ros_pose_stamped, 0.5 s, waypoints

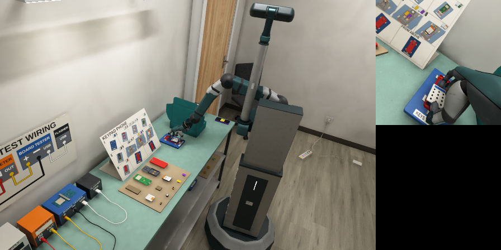R -28 618 33, -19 2 -98, 14 99 -1, 26, tips 15 19 107, 18 75 108, 6 45 63. Base. Camera -1443 147 1150, 81 22 -55, 32 -94 9
pose: {position: {x: -0.0281, y: 0.6176, z: 0.0334}, orientation: {x: -0.072, y: -0.993, z: -0.002, w: 0.094}}
gripper: {position: 0.0259}
thumb: {thumb_x: 0.0155, thumb_y: 0.0188, thumb_z: 0.1068}
index: {index_x: 0.0175, index_y: 0.0746, index_z: 0.1081}
middle: {middle_x: 0.0061, middle_y: 0.0448, middle_z: 0.0629}
base: {forward: 0.0000, left: 0.0000, turn_left: 0.000}

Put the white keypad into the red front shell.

pose: {position: {x: -0.0270, y: 0.6179, z: 0.0281}, orientation: {x: -0.076, y: -0.992, z: -0.005, w: 0.096}}
gripper: {position: 0.0108}
thumb: {thumb_x: 0.0155, thumb_y: 0.0255, thumb_z: 0.1049}
index: {index_x: 0.0183, index_y: 0.0674, index_z: 0.1059}
middle: {middle_x: 0.0061, middle_y: 0.0449, middle_z: 0.0630}
